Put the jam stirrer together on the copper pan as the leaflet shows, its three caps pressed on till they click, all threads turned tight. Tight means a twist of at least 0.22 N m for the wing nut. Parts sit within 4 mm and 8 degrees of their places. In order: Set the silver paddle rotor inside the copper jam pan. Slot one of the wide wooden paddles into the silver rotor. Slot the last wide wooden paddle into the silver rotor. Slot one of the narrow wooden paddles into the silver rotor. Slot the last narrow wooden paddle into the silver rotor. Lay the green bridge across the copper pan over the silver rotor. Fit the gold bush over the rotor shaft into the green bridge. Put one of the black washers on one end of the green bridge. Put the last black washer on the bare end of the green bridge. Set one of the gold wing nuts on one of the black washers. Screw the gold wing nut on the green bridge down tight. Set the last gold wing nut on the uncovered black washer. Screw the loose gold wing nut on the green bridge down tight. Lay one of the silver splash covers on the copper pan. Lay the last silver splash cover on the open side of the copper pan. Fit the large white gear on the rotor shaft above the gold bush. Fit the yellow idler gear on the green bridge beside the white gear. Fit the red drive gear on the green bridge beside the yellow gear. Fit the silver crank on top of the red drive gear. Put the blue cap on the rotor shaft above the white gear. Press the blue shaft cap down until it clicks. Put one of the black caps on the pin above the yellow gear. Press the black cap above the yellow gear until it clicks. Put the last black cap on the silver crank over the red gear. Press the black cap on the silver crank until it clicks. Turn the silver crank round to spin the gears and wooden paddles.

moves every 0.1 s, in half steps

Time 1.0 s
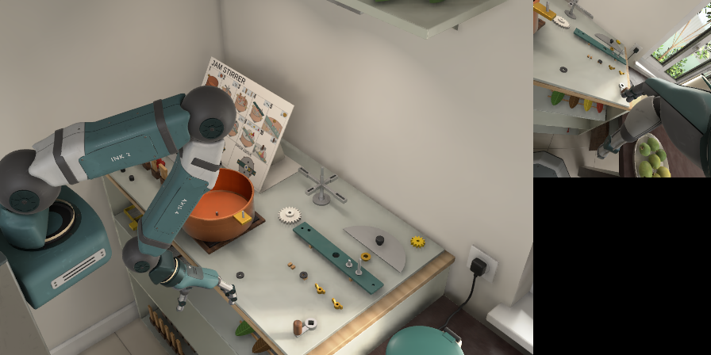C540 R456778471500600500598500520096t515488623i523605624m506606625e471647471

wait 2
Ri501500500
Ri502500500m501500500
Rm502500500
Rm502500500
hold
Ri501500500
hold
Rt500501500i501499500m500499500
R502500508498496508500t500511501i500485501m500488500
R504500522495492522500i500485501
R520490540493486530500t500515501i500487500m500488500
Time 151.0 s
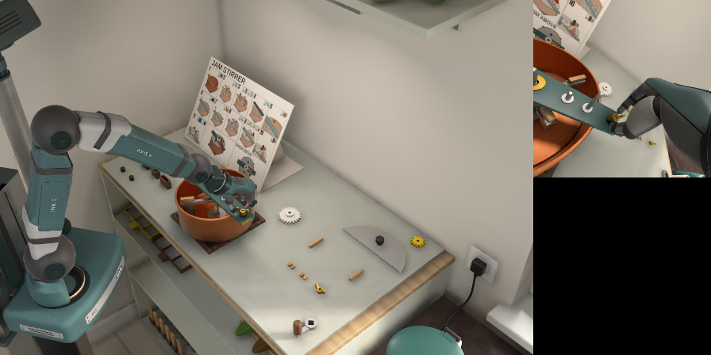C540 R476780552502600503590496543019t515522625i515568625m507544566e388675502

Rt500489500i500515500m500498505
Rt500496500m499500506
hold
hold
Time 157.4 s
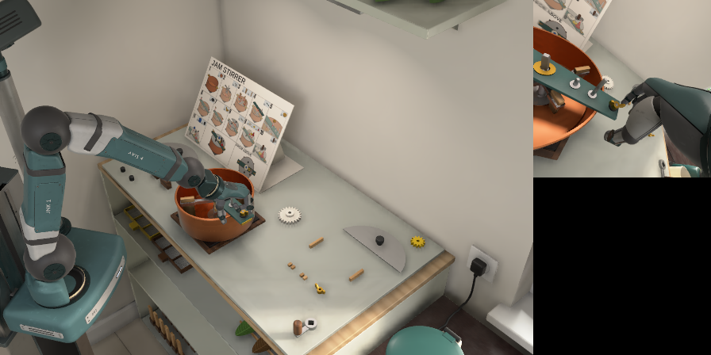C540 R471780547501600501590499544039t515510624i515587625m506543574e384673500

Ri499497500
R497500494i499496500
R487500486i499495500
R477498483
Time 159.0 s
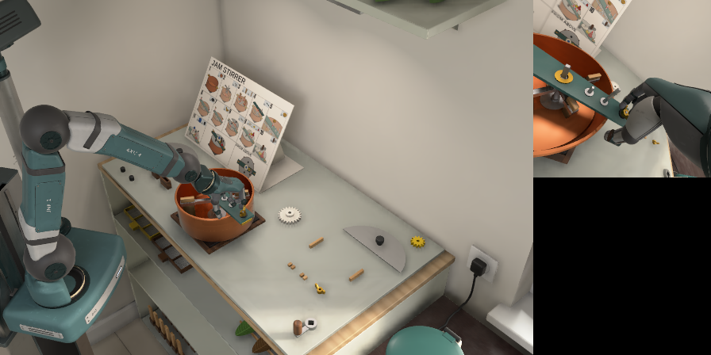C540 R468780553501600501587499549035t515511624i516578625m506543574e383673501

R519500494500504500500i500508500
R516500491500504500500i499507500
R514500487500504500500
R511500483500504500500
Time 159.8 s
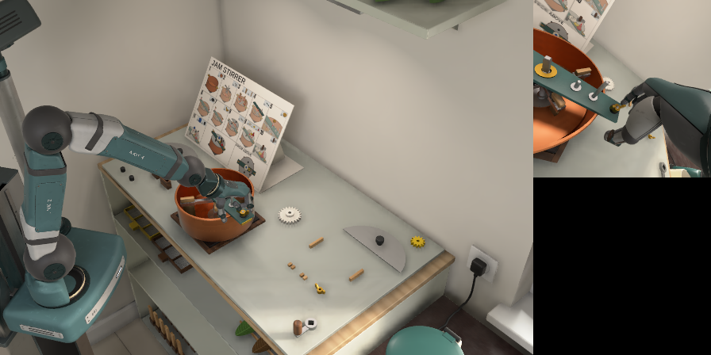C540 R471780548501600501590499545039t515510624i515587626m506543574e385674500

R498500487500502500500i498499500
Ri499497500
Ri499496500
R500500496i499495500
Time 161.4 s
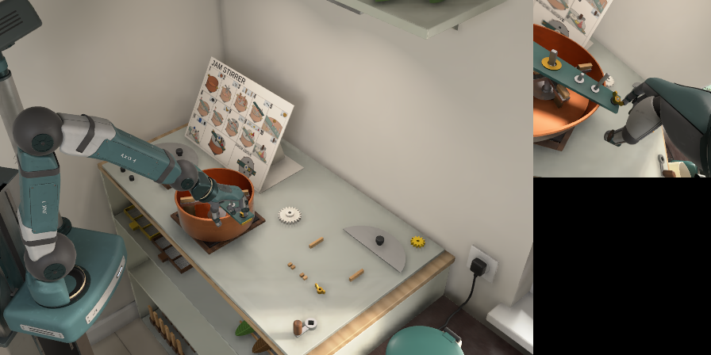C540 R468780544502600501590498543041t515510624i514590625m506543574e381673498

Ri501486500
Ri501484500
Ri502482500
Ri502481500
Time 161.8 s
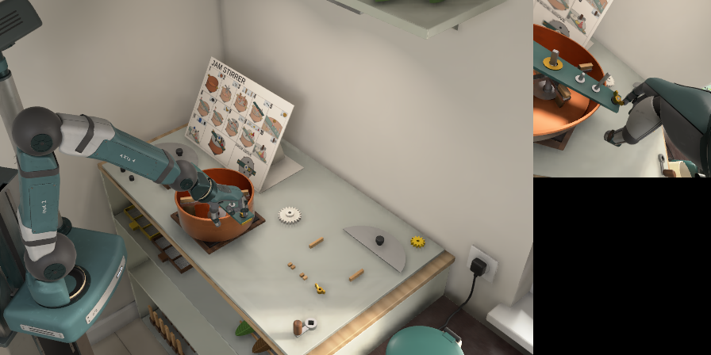C540 R467780544501600501590498543041t515510624i514590625m506543574e380672498

Ri502480500
Ri502479499
Ri502478499
R489500499i502478499
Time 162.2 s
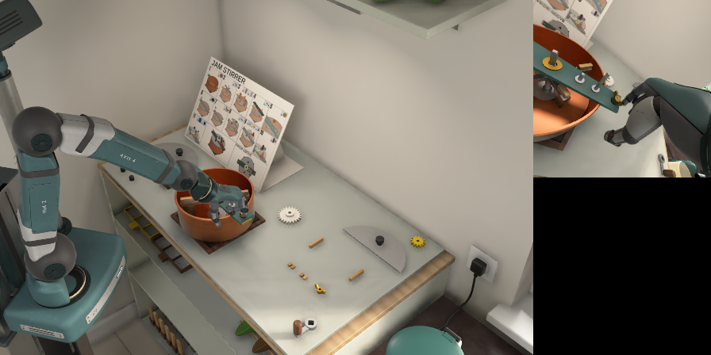C540 R467780544502600501590498543040t515510624i514588625m506543574e380672498

R484500501500498500500i502477498
R478500502500496500500
R475500505i503477498
R476500507499496502500
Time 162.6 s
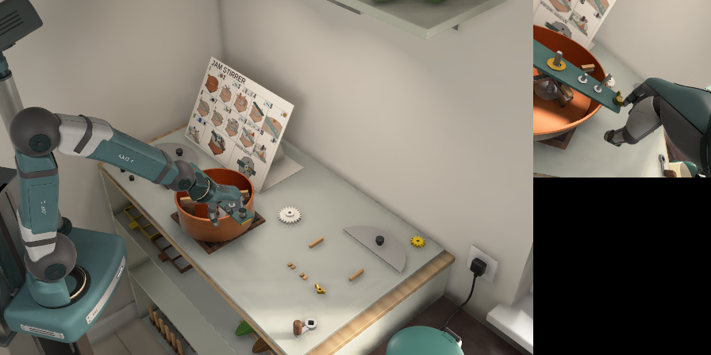C540 R466780545502600501590498544039t515511624i512587625m506543574e379672497

R476500510499494502500i505476498
R476500515i506475497
R474500520500492500500i506474497
R475500521i506474497
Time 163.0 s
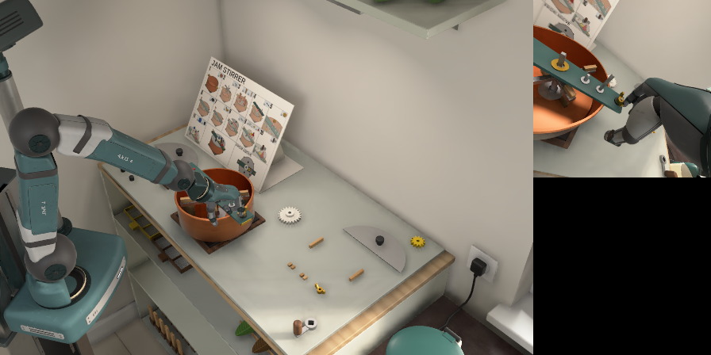C540 R465780545502600501589498545039t515511624i512585625m506543574e379672497

R478500520i506474497
Ri507474496
R476500519i507473496
hold
R480500517497494501500t500509500i504481499
R488498510497496501500t500511500i503485500
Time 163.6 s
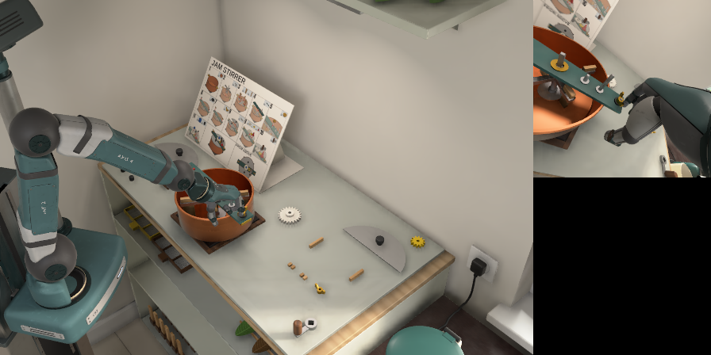C540 R465780545501600501589498545037t515512624i513584625m506543574e379672497

R498498504497498501500i503487500
R506498497498500499500t500509500
R514486491500502500500t500502500
R524464490500504500500t500502500i501488500
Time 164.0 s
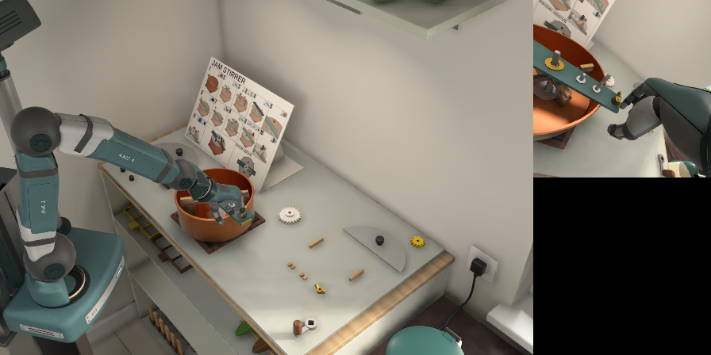C540 R467779544501600500590499544021t515523625i515575625m506543574e380672498

R542462489500506500500t500503500i500495500
R569492480500510500500t500503500i500496500
R591524474500514500500t501507499i501493499
R599536471501514498500t500501500i500498500m500500501
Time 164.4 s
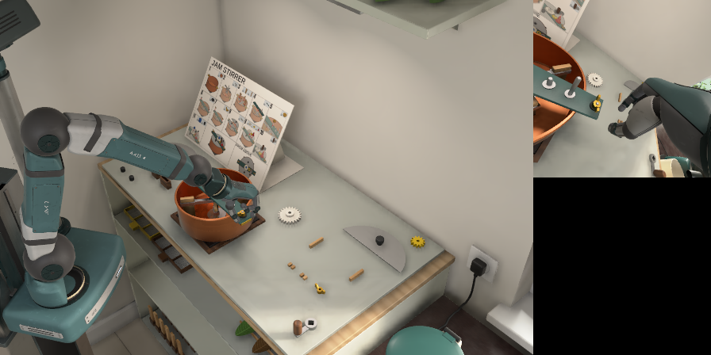C540 R480777540501600500593499537015t515526624i515569625m506543574e387674499

R599534471501512498500t501508498i501492498m500500499
R597534470499512497500t499498500i499502500m500500501
R598534468501512498500
R597536470501510498500i499504501m500500501
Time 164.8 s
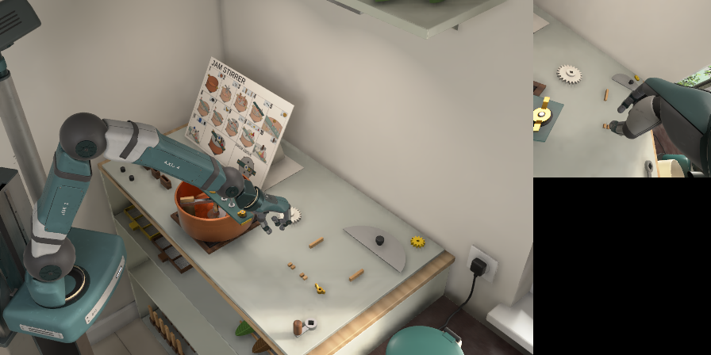C540 R500784535501600500596499529012t515528624i515566625m506543574e404681502

R597534470501510498500
R598534468499510497500t500499500
R598534468499508497500
R598536468499508497500
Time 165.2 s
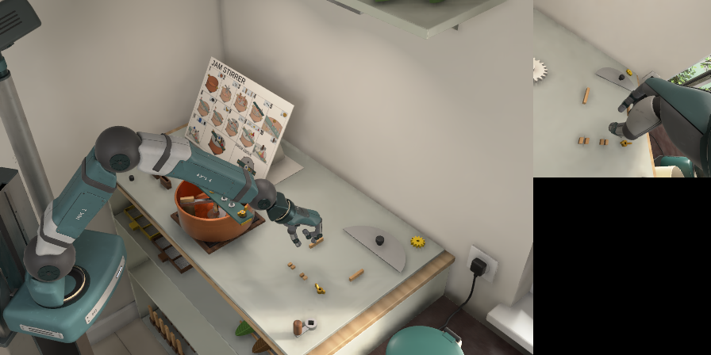C540 R520791529502600500597498522014t515526624i515568625m506543574e419691503

R597536470501508498500
R597534470501508498500
R597534470502508496500
R598534468500508496500
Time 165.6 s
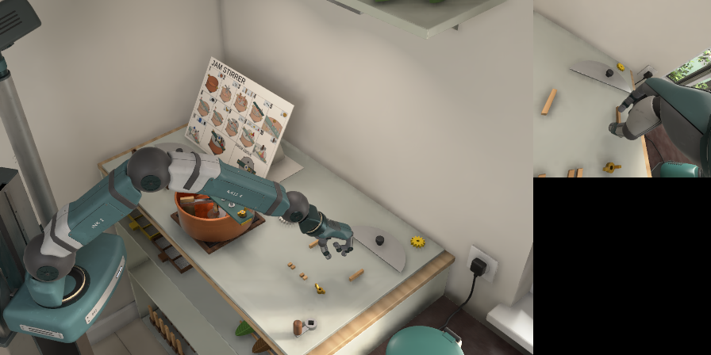C540 R540798524502600500599498517015t515526624i515568625m506543574e433705502

R581528475
R544516485
R514504496501502498500
hold
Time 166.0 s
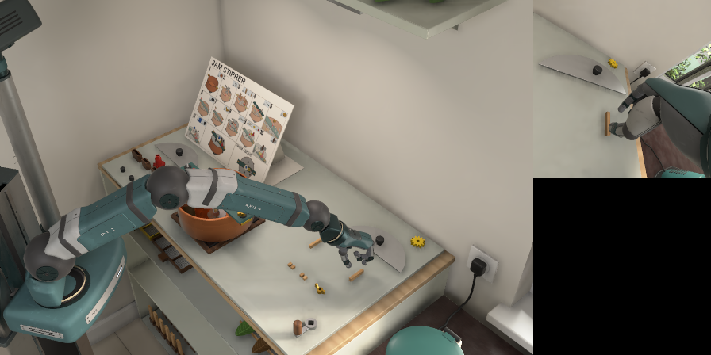C540 R550801520503600500599497514015t515526624i515568625m506543574e440715501

hold
B497500498
B485500492
B469500485
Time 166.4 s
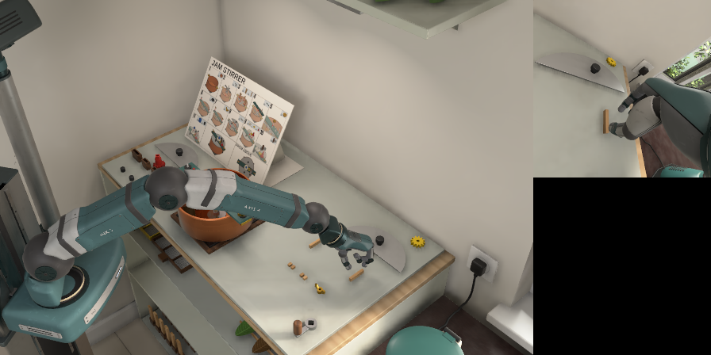C540 R550802517503600500599497512015t515526624i515568625m506543574e438715500

B455500483
B448500483
B449500482
B457499485
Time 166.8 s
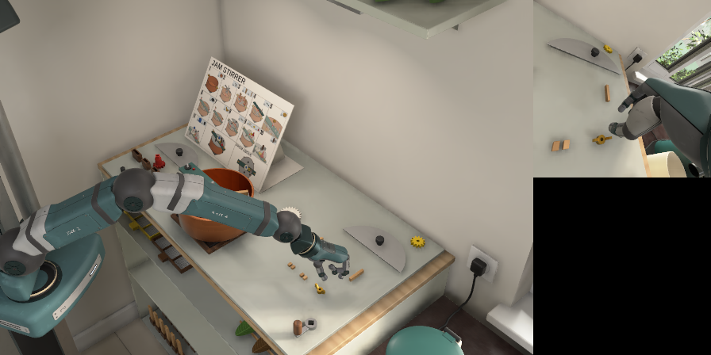C540 R531801509503600500600497504015t515526624i515568625m506543574e420715500

B472499492
hold
hold
hold
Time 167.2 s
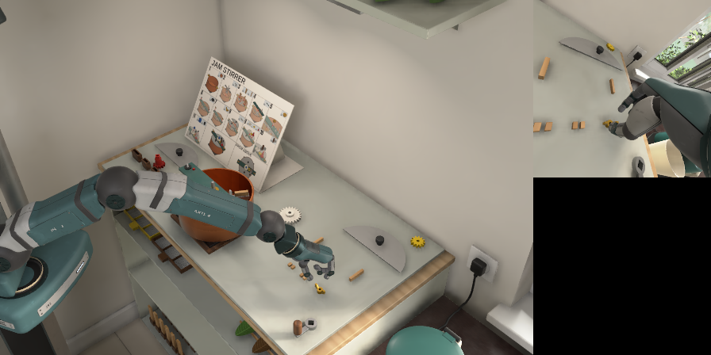C540 R525801510504600500600496504015t515526624i515568625m506543574e413715502

hold
hold
hold
hold
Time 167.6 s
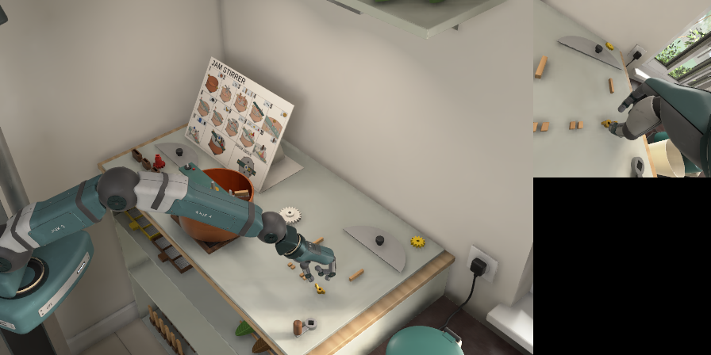C540 R525801508503600500600497503015t515526624i515568625m506543574e413715501

hold
hold
hold
R502526496 B500500500
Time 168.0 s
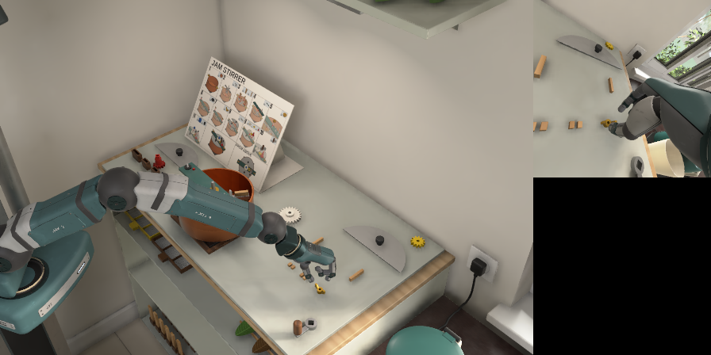C540 R525801508503600500600497503015t515526624i515568625m506543574e413715501

R504548493
R504554493
R502538496
R498520499
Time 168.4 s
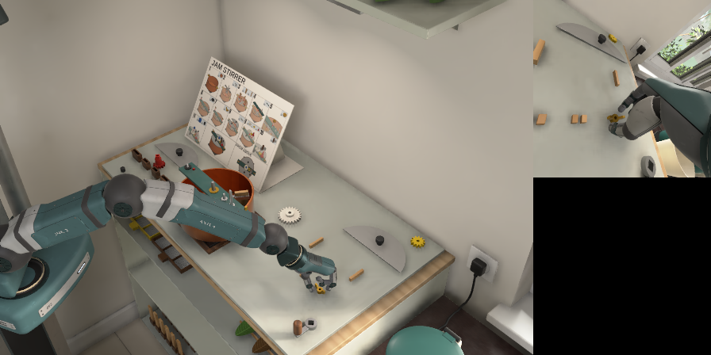C540 R526810507503600500600497503015t515526624i515568625m506543574e416720501

hold
hold
Rt500504500i500496500
hold
Ri500496500
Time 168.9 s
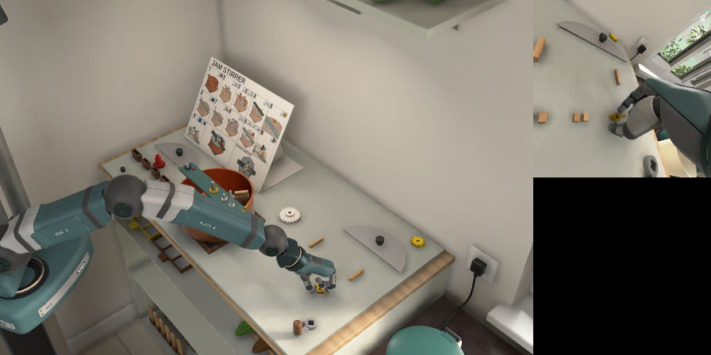C540 R525811507503600500600497503012t515527624i515566625m506543574e416720501

Rt500504500i500495500
Rt500505500
Ri500495500
Rt500506500i500495500
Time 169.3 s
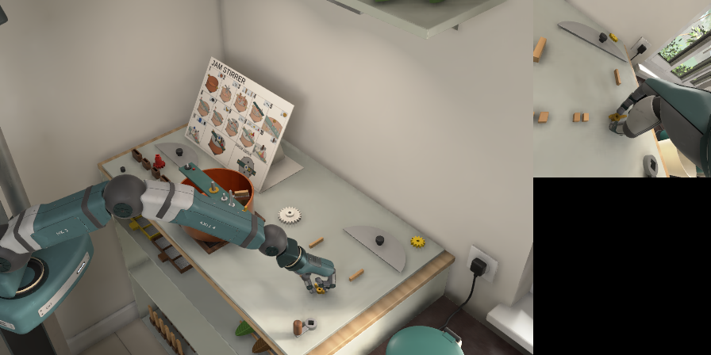C540 R525811507503600500600497503008t515529625i515561625m506543574e416720501

Rt501506500i501495500
Rt501507500i501495500
Rt500504499i500499500
Rt501508497i501495498m500500499
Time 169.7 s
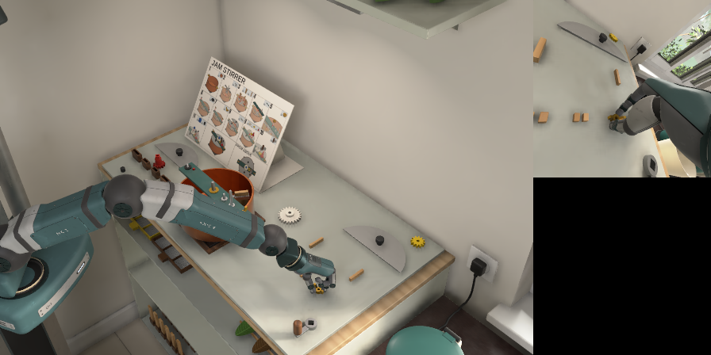C540 R525811507503600500600497503005t515530626i516558626m506543574e416720501

Rt501513496i501490496m500500497
Rt501516495i502486495
Ri502487495m500500497
R492488511m500500497
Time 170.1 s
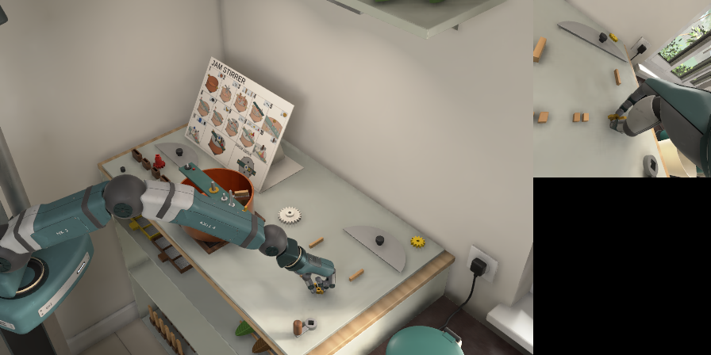C540 R525811507503600500600497503003t515531625i516556625m506543572e416720501

R475458530500496500500m500500497
R455436551500492500500t502515496m500500497
R439432563500490500500
R434442569500488500500m500500497
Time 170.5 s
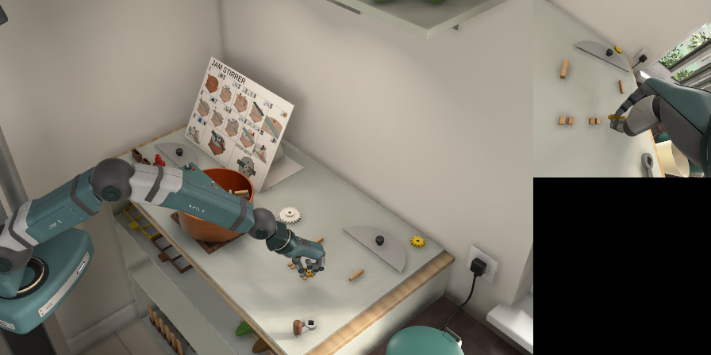C540 R517801516504600500600496507003t515532625i516556625m506544568e409709504

R435446572500488500500
R434446574499486502500
R433444575499486502500m500500497
R433444575499486502500
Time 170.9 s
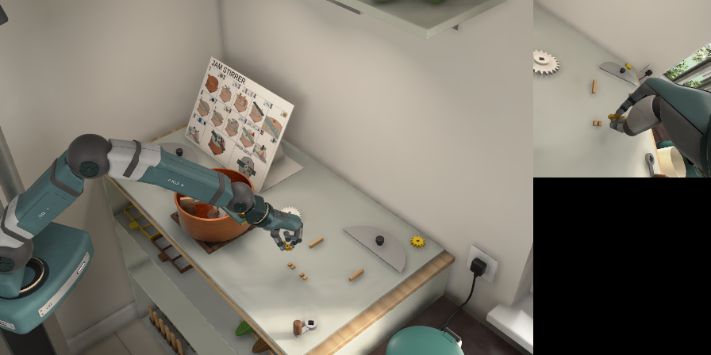C540 R504790530504600500598496517003t515532625i516557625m506544566e398696509

R433446575502486501500
R433446575502486501500m500501498
R433446575499484502500
R433444575499484502500
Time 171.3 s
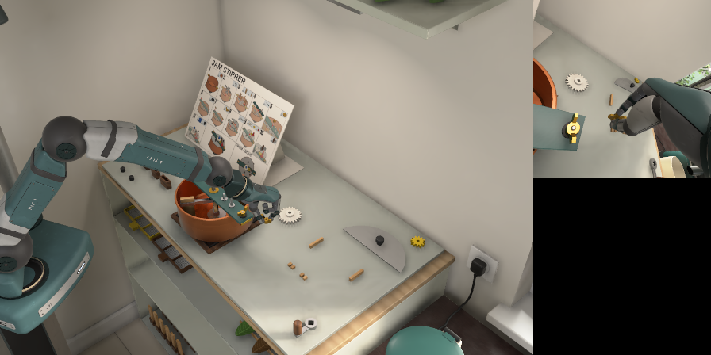C540 R490779545504600501596496527003t515532625i516557625m506545563e386687512

R433446575500484500500
R431446574500484500500
R433448575499482502500
R431460579499482502500
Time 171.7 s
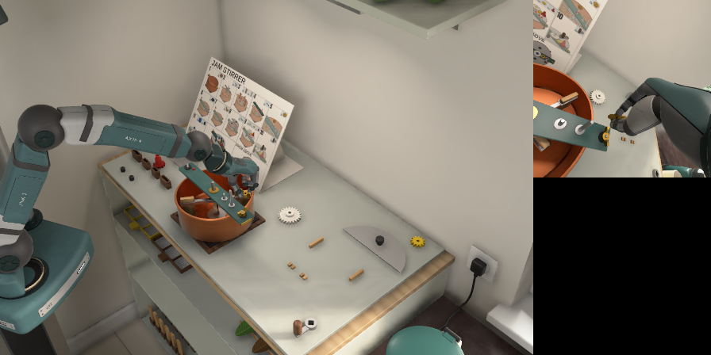C540 R477768559504600501592496539003t515532625i516557625m506545563e375681514

R427482581502482501500
R424502584502480501500
R424514584500480500500
R424520584500478500500
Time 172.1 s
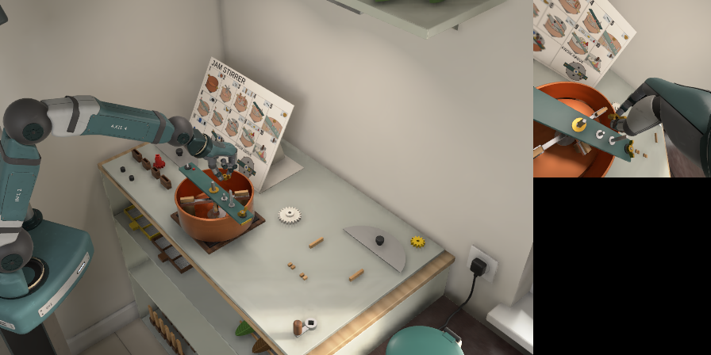C540 R462767576504600502586496551003t515532625i516557625m506545563e368678516

R424522584499478502500
R423522586499478502500
R423520586502478501500
R422520583502478501500
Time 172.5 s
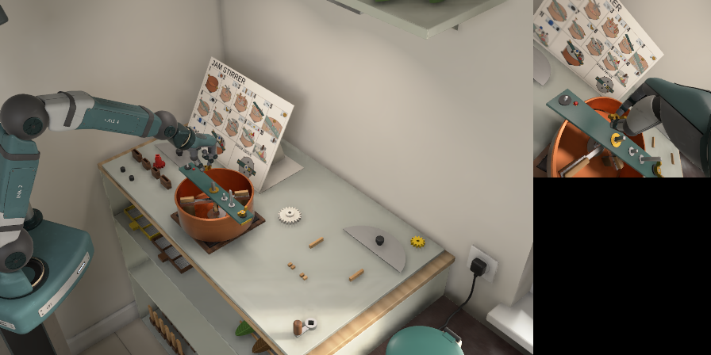C540 R447771592503600502577497564003t515532625i516557625m506545563e365678521

R422520583502478501500
R438516566500482500500
R465508536
R487502511502498501500
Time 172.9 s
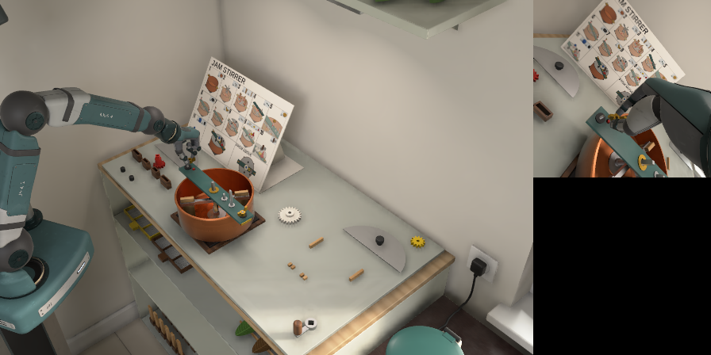C540 R435774604503600502569497573003t515532625i516557625m506545563e363679525

hold
hold
hold
R492506511501500503500
